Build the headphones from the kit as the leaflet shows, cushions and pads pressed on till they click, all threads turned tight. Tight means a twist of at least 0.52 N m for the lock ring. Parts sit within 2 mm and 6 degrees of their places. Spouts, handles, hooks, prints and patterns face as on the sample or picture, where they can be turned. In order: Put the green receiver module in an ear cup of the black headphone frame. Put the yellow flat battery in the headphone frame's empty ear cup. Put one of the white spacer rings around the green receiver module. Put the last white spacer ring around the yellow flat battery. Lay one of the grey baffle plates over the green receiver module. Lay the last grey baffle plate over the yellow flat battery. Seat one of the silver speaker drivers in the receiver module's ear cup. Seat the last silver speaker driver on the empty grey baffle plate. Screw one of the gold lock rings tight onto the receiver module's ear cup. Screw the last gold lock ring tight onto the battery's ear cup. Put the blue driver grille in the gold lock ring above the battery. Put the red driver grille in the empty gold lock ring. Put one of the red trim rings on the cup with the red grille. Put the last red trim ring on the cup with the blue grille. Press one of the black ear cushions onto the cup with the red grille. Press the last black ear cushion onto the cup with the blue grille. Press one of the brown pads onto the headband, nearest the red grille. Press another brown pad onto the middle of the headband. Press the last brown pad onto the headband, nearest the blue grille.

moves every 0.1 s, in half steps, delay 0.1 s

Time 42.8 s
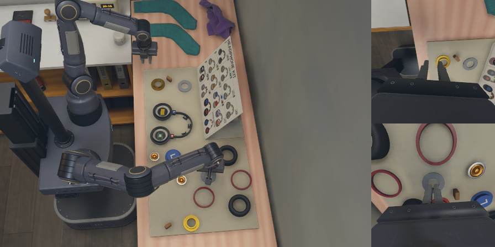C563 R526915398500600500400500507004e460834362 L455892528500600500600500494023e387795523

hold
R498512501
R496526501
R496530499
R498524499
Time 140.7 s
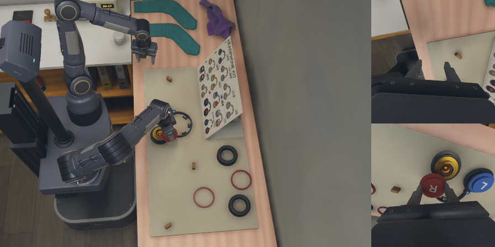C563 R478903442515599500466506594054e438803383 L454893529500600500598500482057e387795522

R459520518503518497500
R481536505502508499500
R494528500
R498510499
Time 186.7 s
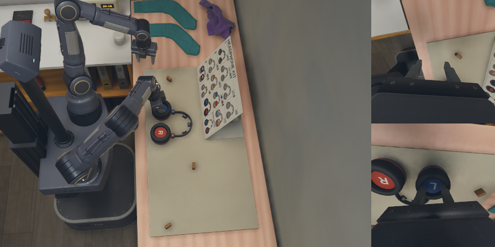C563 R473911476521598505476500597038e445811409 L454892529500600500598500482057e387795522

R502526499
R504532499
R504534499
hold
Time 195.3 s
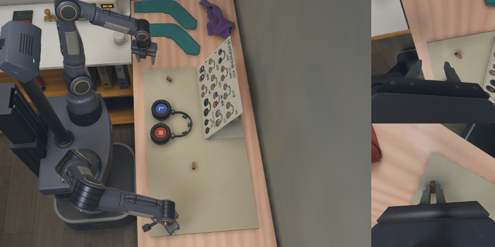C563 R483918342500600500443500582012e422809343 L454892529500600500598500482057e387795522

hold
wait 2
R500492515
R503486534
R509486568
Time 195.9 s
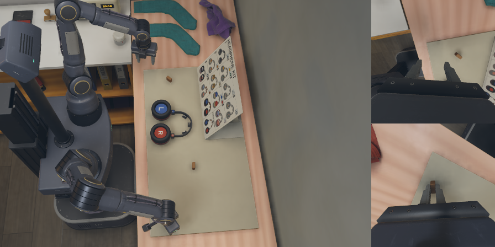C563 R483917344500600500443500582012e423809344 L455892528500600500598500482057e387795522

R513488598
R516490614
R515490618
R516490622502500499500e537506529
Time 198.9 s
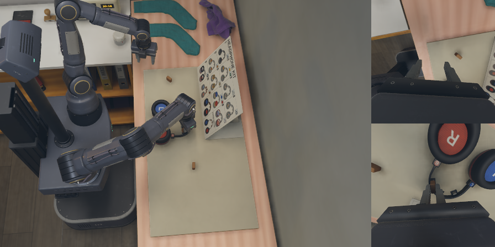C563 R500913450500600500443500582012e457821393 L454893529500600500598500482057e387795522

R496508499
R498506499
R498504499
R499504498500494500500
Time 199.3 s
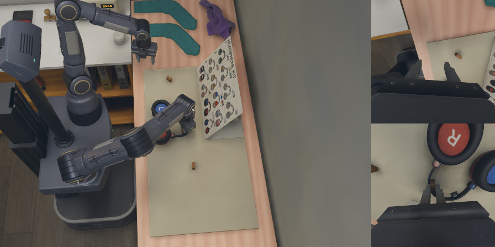C563 R500914450500600500443500582012e458821393 L454893529500600500598500482057e387795522

R501502498500490500500
R499502498500502500500
R497502497500516500500
R498506499500506500500
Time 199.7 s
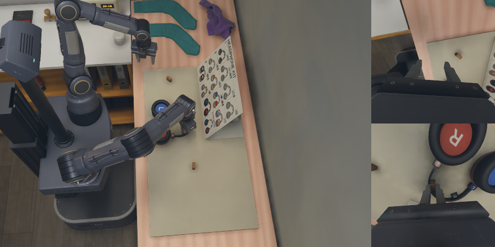C563 R500915450500600500444500583012e458822394 L454892529500600500598500482057e387795522

R498508499500488500500
R499510498500490500500
R499506498500504500500
R499506498
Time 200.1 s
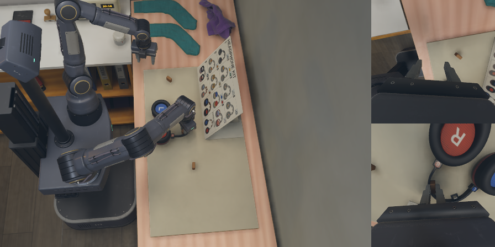C563 R500917450500600500442500581012e459823394 L454893529500600500598500482057e387795522

R498504499
R498502499
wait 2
R499510498
R499520498
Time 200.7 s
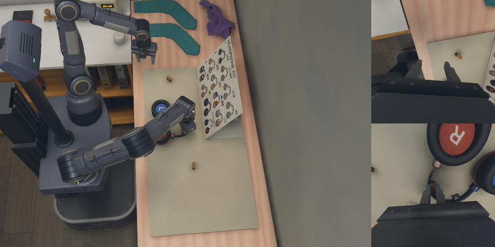C563 R500918450500600500443500582012e459823394 L454892529500600500598500482057e387795522

R499526498
R499534498
R499536498
hold
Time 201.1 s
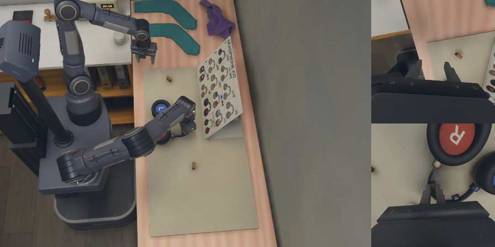C563 R500918450499600499443500582012e459823395 L454892529500600500598500482057e387794523

hold
R499520498
R499506498
R498498499501500498500
R498492499501500496500e496494493
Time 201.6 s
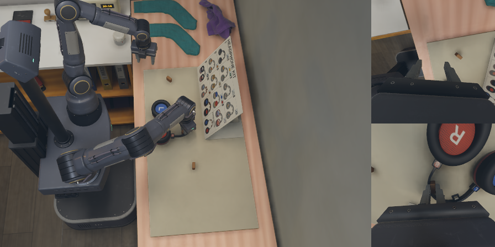C563 R500918450499600499443500582012e459823394 L455893529500600500598500482057e387795523

R498492499500500494500e498496492
Re499496496
hold
hold
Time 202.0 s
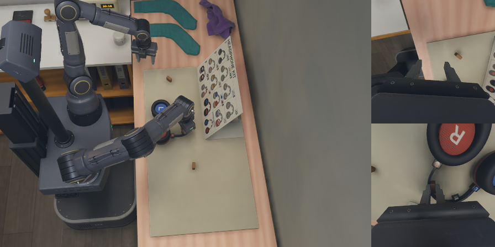C563 R500917450502600499443502582012e458822393 L455892529500600500598500482057e387795522

R499502498501500502500
R499504498501500504511
R499504498501500504500
hold
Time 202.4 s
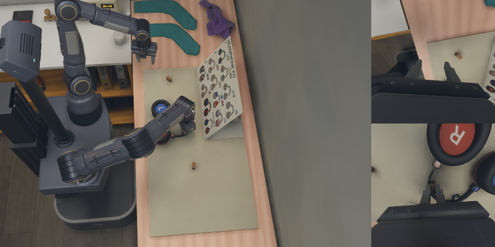C563 R500918450499600499443500582012e459823394 L455892529500600500598500482057e387795522

hold
hold
hold
hold
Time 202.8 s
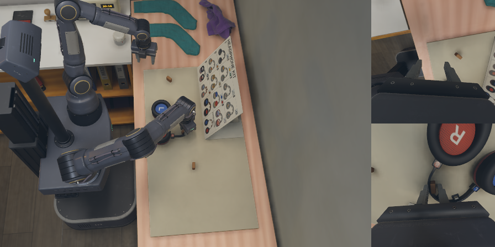C563 R500918450499600500443500582023e459823393 L454892529500600500598500482057e387795522

hold
R499476496500498500500
R501458487500494500500
R509460460500476500500
R517476429500456500505
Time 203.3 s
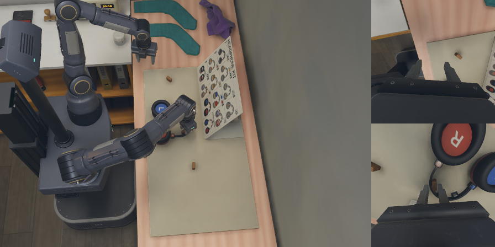C563 R501912447499600500436500577023e458821390 L454892529500600500598500482057e387795522

R526488399502438499500
R528494380502426499500
R529498375500424500500
R528498384500428500500
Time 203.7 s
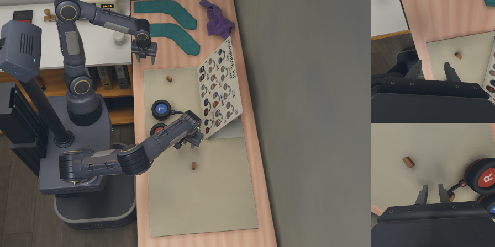C563 R506910423500600500407499537028e455821373 L454892529500600500598500482057e387795522

R523498404499440498500
R515498429499456498500
R509498464500476500500e497510476
Re503510489
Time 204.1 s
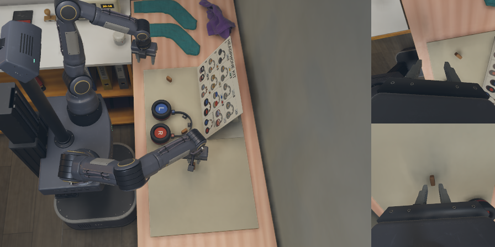C563 R510910408500600501400500505028e453822363 L454892529500600500598500482057e387795522

hold
R498498501
hold
hold
R498498501
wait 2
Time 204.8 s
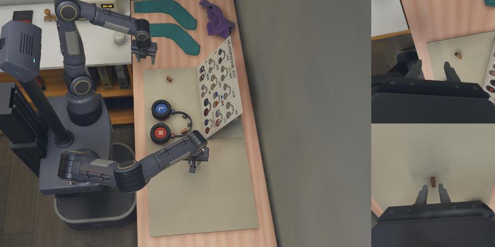C563 R510910408500600500400500505028e453823362 L454892529500600500598500482057e387795522

R498500501
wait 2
R498520499499496498500
R496540499499492498500
R496542499
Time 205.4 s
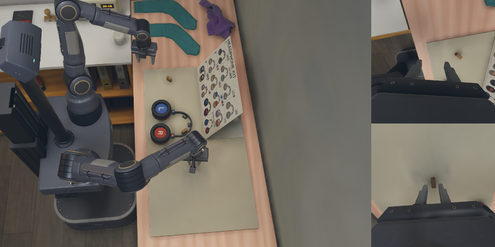C563 R510914408500600500400500502028e454824362 L454892529500600500598500482057e387795522

R498530501
R498514501
hold
hold
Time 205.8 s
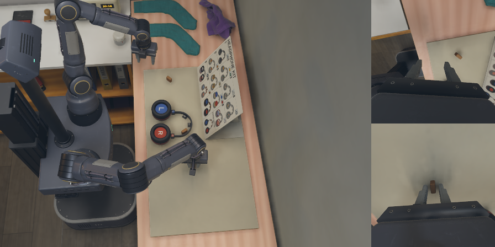C563 R510918408500600500400500501028e456826363 L454892529500600500598500482057e387795522

R500498500500500500480
hold
hold
R498498499
hold
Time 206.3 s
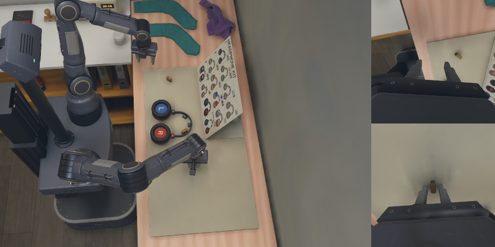C563 R510918409500600500400500501021e456826363 L454892529500600500598500482057e387795522

hold
hold
hold
R496484509500500500495
R495470526
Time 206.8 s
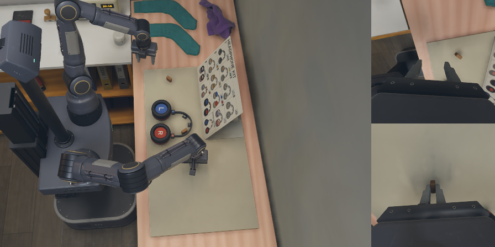C563 R510918408500600500400500501012e455825363 L455892529500600500598500482057e387795522

R492466560
R490474590
R486478612
R485476623
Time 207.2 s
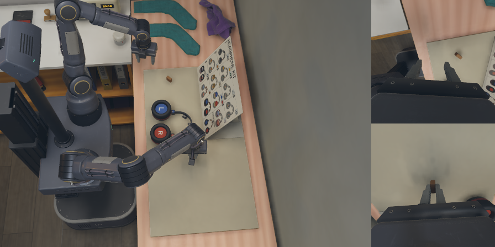C563 R509912423500600500400500501012e458824373 L454892529500600500598500482057e387795522

R485476625e522514579
R486478620502498499500e520520579
R487482610e513520577
R489492593
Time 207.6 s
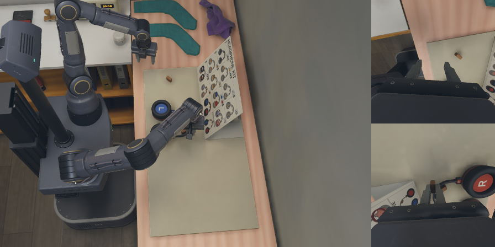C563 R506908449500600500400500501012e462827390 L455893529500600500598500482057e387795522

R490512561
R495530528
R498526507
hold
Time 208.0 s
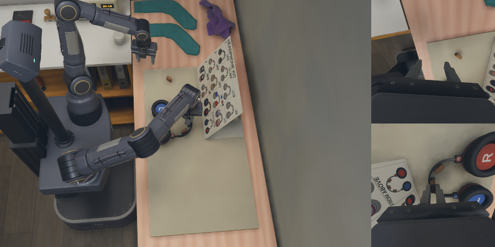C563 R505911461500600500400500501012e463831397 L455892529500600500598500482057e387795522

hold
hold
R499504498
R499512496498498501500
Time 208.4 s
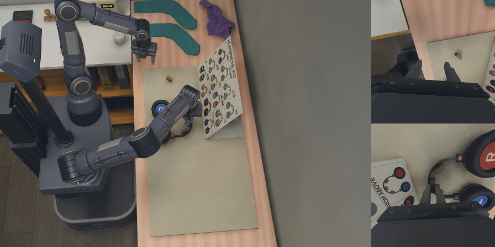C563 R505912461500600501400500501012e464831397 L454893529500600500598500482057e387795522

R499512496
R498508499
R498506499
hold
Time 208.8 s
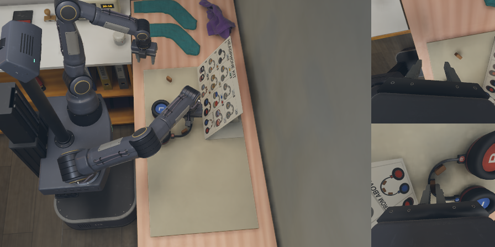C563 R505914460500600500400500500012e464832398 L454893529500600500598500482057e387795522

R500502500499494498500
R500502500499492498500
R499502498500504500500
R499502496500514500500
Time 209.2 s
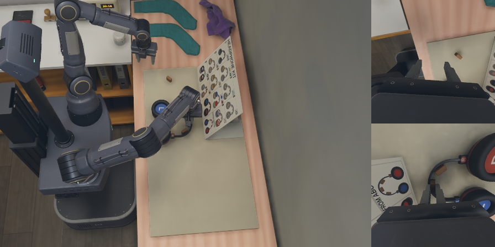C563 R505915461500600499400500497012e464832398 L454893529500600500598500482057e387795522

R499504498500502500500
R498506499500488500500
R498506499500492500500
R498506499500504500500
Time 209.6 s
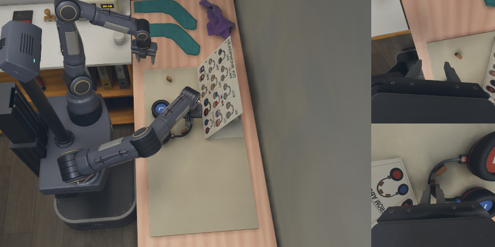C563 R505916461500600499400500497012e465833398 L454893529500600500598500482057e387795522

R498506499
R499504498
R499502498
hold
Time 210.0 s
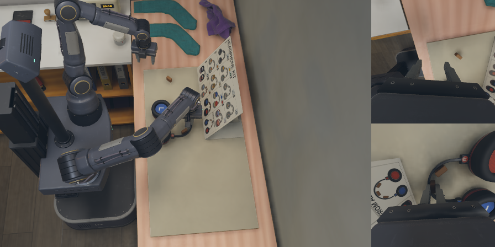C563 R505917461500600499400500499012e465833399 L454892529500600500598500482057e387795522

hold
R498510499
R498520499
R498526499
R498534499
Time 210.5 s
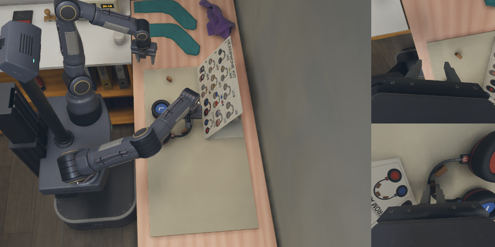C563 R505918461500600500400500499012e465833399 L454892529500600500598500482057e387795522

R498536499
hold
hold
R498520499500500500500
R498506499
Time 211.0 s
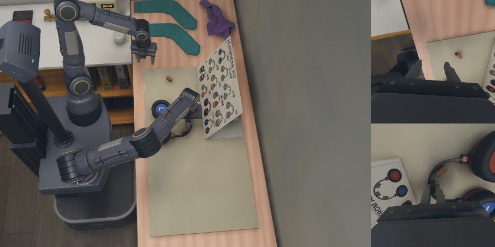C563 R505918461501600500400501500012e465833399 L454893529500600500598500482057e387795522

R498498499499500498500
R498492499501500496500
hold
R498494501501500496500
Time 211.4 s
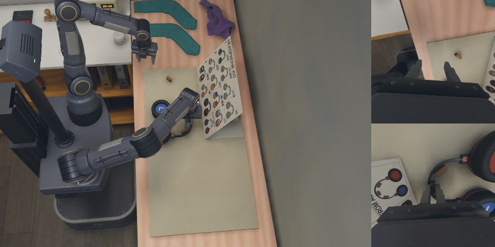C563 R505917461502600500400502500012e464832398 L455892529500600500598500482057e386795522

R498496501
hold
hold
R499502498501500502500
R499504498499500504511
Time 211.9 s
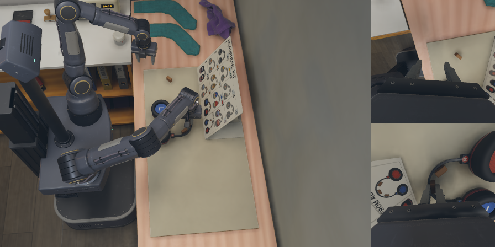C563 R505917461503600500400503499012e464832398 L454892529500600500598500482057e386795522

R499504498
hold
hold
hold
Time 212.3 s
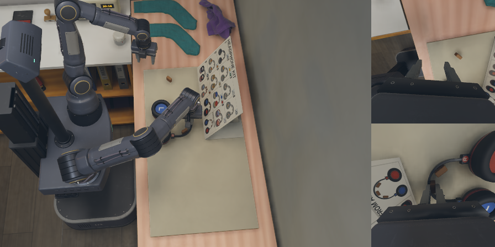C563 R505918461501600500400501499015e465833399 L454892529500600500598500482057e386795522

hold
hold
hold
R497476497 L515508494500484500470
R493456490e493482483 L534522488500466500500
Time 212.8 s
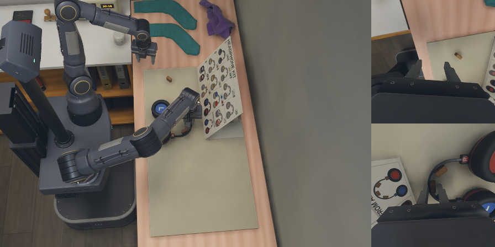C563 R505916460501600500400501499023e464832398 L456893529500600500599500486057e388795523

R480452466 L558538484500444500500
R465462435 L573548479500426500500
R452466412 L581552477500418500500
R442468398 L579552478499418498500
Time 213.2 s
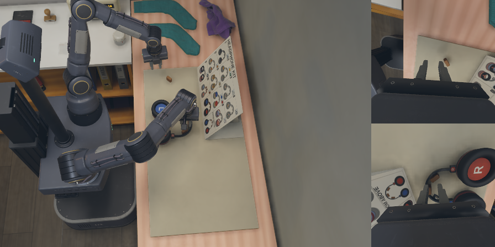C563 R499907449501600500400501499023e459822386 L471903525499600500593501536027e406800528

R441472394 L564540482501434498500
R441472392501500502500 L544528488502454499500
R438472389 L523514493501476498500
R438472391e418458421 L505504496499492498500
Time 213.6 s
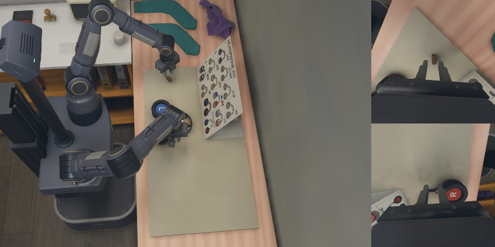C563 R486902426501600500400501499023e444811368 L481910522500600500575500566027e418805527

R439472393
R439472393
R441472394 L498498501
R444472397
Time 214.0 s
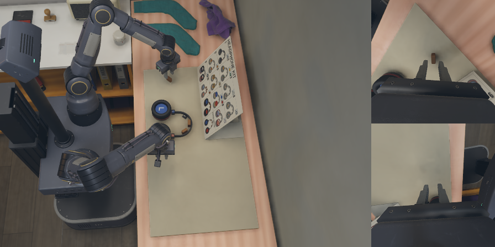C563 R473896404501600500400501499023e421801356 L481910522500600500575500567027e417805527

R454478419
R465484443
R484492471
hold
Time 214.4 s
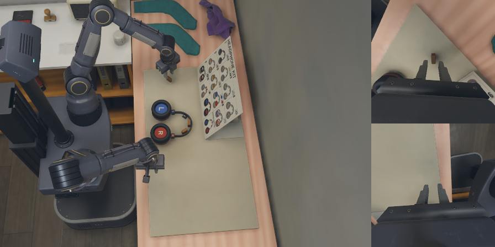C563 R466892391501600500400501499023e406797356 L481910522500600500575500566027e417805527

hold
hold
L498514499500486500500
L500530500500474500500
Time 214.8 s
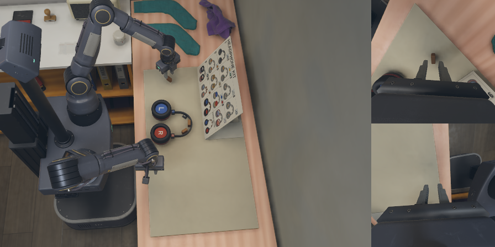C563 R466892391500600500400500499023e406797356 L481911522500600500572500569027e418805527

L500536500500480500500
L498530501
L498520499
L498512501
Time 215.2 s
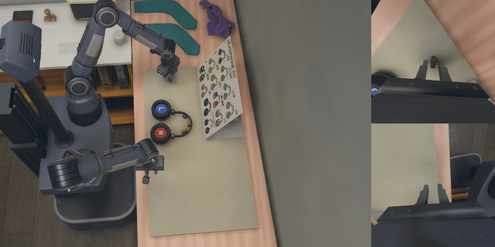C563 R466893391500600500400500499023e406797356 L481918522500600500566500575027e422808527

L498504501
hold
L498498499500500500480
hold
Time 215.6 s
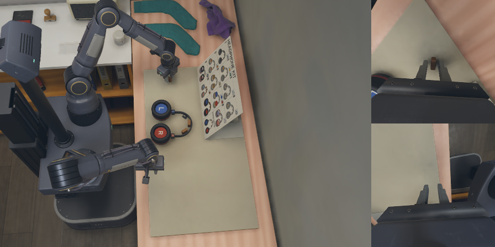C563 R466893391500600500400500499023e406797356 L481918522500600500566500575027e422808527

hold
hold
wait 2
L500498500500500500495
hold
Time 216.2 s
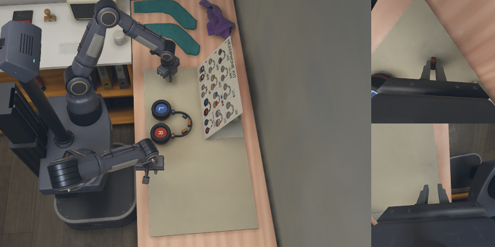C563 R466893391500600500400500499023e406797356 L481918522500600500566500575012e422808527

L498500501
hold
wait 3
L504490486500498500500
L512484468
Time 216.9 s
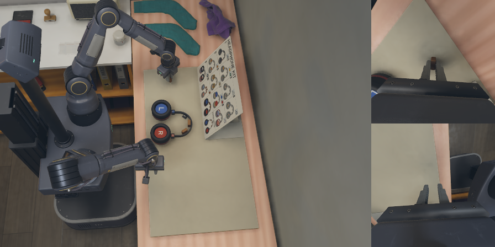C563 R466893391500600500400500499023e406797356 L481918521500600500565500576012e422808527

L522482438502496499500e515500481
L533482410500496500500
L539482394500496500500
L541482387500494500500
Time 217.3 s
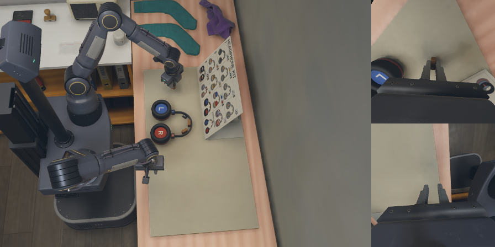C563 R466893391500600500400500499023e406797356 L488914504500600500563500577012e428808521

L540484385499494498500
L541482387499494498500
L537484396498494499500
L534486405498494501500
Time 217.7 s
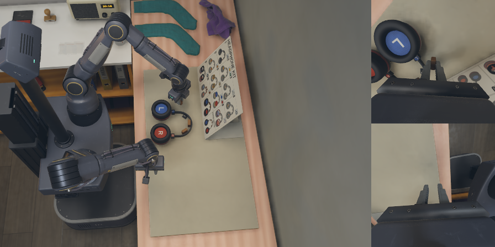C563 R466893391500600500400500499023e406797356 L496911480500600500560500580012e436810509

L523498435
L514506463
L504508486
hold
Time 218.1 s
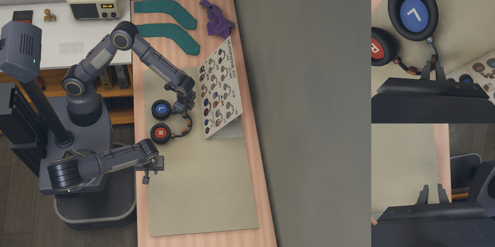C563 R466893391500600500400500499023e406797356 L500911470500600500558500581012e441813503

hold
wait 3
L497498503
hold
L499498502
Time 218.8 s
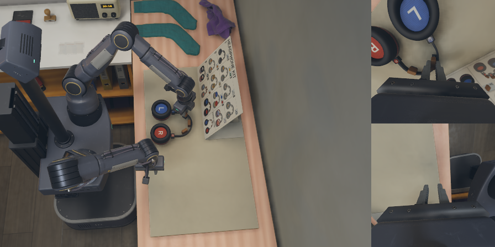C563 R466893391500600500400500499023e406797356 L500911470500600500558500581012e441813503

hold
hold
L498506501500496500500
L500512500500494500500
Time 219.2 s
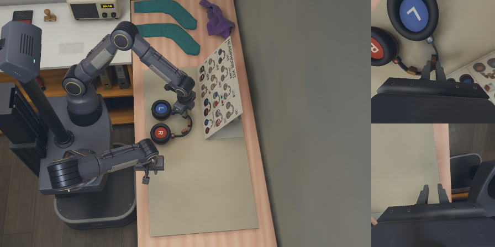C563 R466893391500600500400500499023e406797356 L500912471500600500557500582012e441813503

L500514500
L498508501
L498506501
L498504501
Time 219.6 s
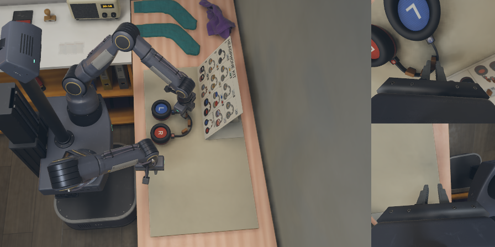C563 R466893391500600500400500499023e406797356 L500914471500600500556500583012e442814503

L497504503502494499500
L497502503500492500500
L499502502500504500500
L498504501500514500500
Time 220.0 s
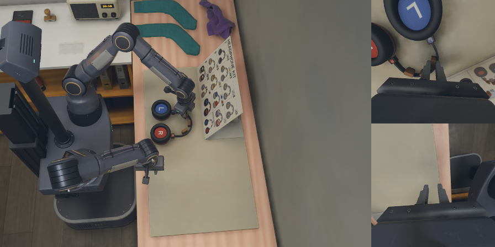C563 R466893391500600500400500499023e406797356 L500915471500600500555500584012e442814503

L498506501500504500500
L498506501500486500500
L498506501500490500500
L498506501500504500500
